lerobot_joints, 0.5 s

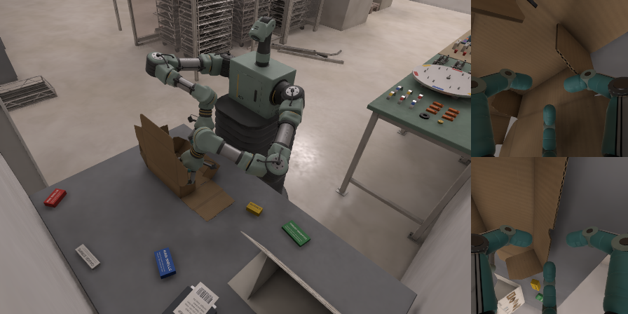R joints 102 20 -106 136 -138 83 118, 379 -4 80, 31 23 -92, -91 36 -21, 48, tips 0 -32 132, 27 16 133, -27 16 133. L joints 69 32 -62 101 -140 102 103, 556 84 78, 24 -34 -91, 34 91 -25, 46, tips 0 29 130, 28 -16 133, -27 -16 133. Torso joints 288. Base. Camera 1033 838 976, -54 -51 -67, -72 69 5
{"right_j1.pos": 101.9, "right_j2.pos": 20.0, "right_j3.pos": -106.1, "right_j4.pos": 135.9, "right_j5.pos": -138.3, "right_j6.pos": 83.0, "right_j7.pos": 117.7, "right_grip.pos": 34, "right_thumb_x.pos": 0.0, "right_thumb_y.pos": -32.4, "right_thumb_z.pos": 132.4, "right_index_x.pos": 27.1, "right_index_y.pos": 15.9, "right_index_z.pos": 132.9, "right_middle_x.pos": -27.5, "right_middle_y.pos": 15.7, "right_middle_z.pos": 132.7, "left_j1.pos": 69.2, "left_j2.pos": 31.8, "left_j3.pos": -62.1, "left_j4.pos": 101.2, "left_j5.pos": -139.9, "left_j6.pos": 101.6, "left_j7.pos": 102.8, "left_grip.pos": 32, "left_thumb_x.pos": 0.0, "left_thumb_y.pos": 28.6, "left_thumb_z.pos": 130.3, "left_index_x.pos": 28.2, "left_index_y.pos": -16.0, "left_index_z.pos": 132.6, "left_middle_x.pos": -27.3, "left_middle_y.pos": -15.8, "left_middle_z.pos": 132.6, "t1.pos": 287.8, "forward.pos": 0.0, "left.pos": 0.0, "turn_left.pos": 0.0}

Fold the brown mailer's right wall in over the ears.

{"right_j1.pos": 96.8, "right_j2.pos": 15.8, "right_j3.pos": -112.9, "right_j4.pos": 130.2, "right_j5.pos": -148.0, "right_j6.pos": 73.1, "right_j7.pos": 108.4, "right_grip.pos": 34, "right_thumb_x.pos": 0.0, "right_thumb_y.pos": -32.3, "right_thumb_z.pos": 132.4, "right_index_x.pos": 27.3, "right_index_y.pos": 16.1, "right_index_z.pos": 133.0, "right_middle_x.pos": -27.2, "right_middle_y.pos": 16.4, "right_middle_z.pos": 132.7, "left_j1.pos": 68.0, "left_j2.pos": 31.7, "left_j3.pos": -61.4, "left_j4.pos": 99.7, "left_j5.pos": -138.5, "left_j6.pos": 100.2, "left_j7.pos": 101.5, "left_grip.pos": 35, "left_thumb_x.pos": 0.0, "left_thumb_y.pos": 35.7, "left_thumb_z.pos": 135.1, "left_index_x.pos": 28.0, "left_index_y.pos": -15.9, "left_index_z.pos": 132.4, "left_middle_x.pos": -27.3, "left_middle_y.pos": -15.9, "left_middle_z.pos": 132.5, "t1.pos": 284.6, "forward.pos": 0.1, "left.pos": 0.1, "turn_left.pos": 0.0}
